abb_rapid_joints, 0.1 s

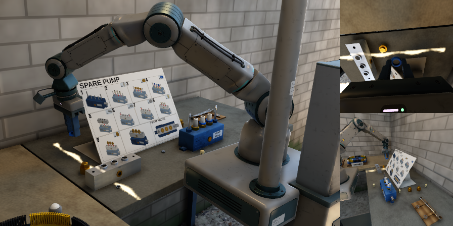R joints -60 50 -26 75 14 64 118, 502 413 134, 3 -14 -99, 99 13 1, 26. Torso joints 577. Base. Camera -537 845 587, 74 -59 -33, -61 -79 4
MoveAbsJ [-60.4,49.9,-26.0,74.6,13.9,63.7,118.2], vmax, fine, tool0;
g_MoveTo 26.2;
Set_torso [577.0];
Set_base [0.0,0.0,0.0];

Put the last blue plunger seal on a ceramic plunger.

MoveAbsJ [-62.1,40.0,-27.7,90.4,11.9,58.1,115.6], vmax, fine, tool0;
g_MoveTo 15.1;
Set_base [-0.2,0.0,0.0];
